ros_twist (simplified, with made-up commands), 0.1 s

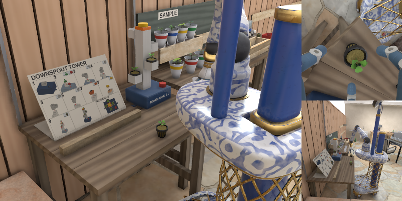R 382 -172 76, -11 18 -98, -52 83 21, 100, tips 0 -58 146, 50 29 147, -50 29 147. Base. Camera -640 733 710, 78 -44 -45, -49 -87 0

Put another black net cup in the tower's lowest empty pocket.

twist: {linear: {x: 0.000, y: 0.000, z: 0.000}, angular: {x: 0.00, y: 0.00, z: 0.00}}
gripper: {position: 0.100}
thumb: {thumb_x: 0.000, thumb_y: 0.000, thumb_z: 0.000}
index: {index_x: 0.000, index_y: 0.000, index_z: 0.000}
middle: {middle_x: 0.000, middle_y: 0.000, middle_z: 0.000}
cmd_vel: {linear: {x: 0.000, y: 0.000}, angular: {z: 0.00}}
